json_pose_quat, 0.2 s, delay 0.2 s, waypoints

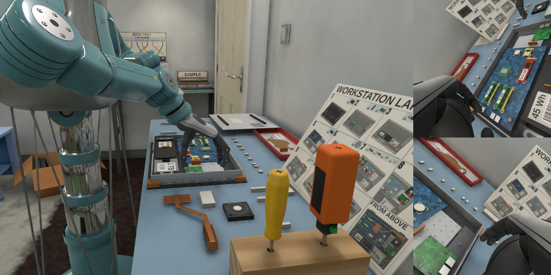R 366 -236 68, -1 6 -100, 100 0 -1, 84, tips 15 -2 125, 21 95 126, 4 100 125. L 316 131 109, -1 0 -100, -90 44 1, 17, tips 17 -24 106, 17 -69 108, 6 -43 75. Base. Camera 261 -908 348, 16 94 -30, 99 -17 0
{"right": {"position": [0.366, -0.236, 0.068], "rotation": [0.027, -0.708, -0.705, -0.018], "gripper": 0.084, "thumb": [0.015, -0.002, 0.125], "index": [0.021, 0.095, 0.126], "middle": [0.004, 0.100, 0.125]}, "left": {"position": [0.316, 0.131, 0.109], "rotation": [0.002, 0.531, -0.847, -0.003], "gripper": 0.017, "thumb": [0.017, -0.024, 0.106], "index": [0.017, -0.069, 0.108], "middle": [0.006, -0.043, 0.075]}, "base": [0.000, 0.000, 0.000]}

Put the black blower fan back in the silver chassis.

{"right": {"position": [0.400, -0.317, 0.066], "rotation": [0.028, -0.704, -0.709, -0.020], "gripper": 0.069, "thumb": [0.015, 0.006, 0.124], "index": [0.021, 0.088, 0.125], "middle": [0.004, 0.093, 0.125]}, "left": {"position": [0.316, 0.132, 0.109], "index": [0.017, -0.069, 0.107]}}
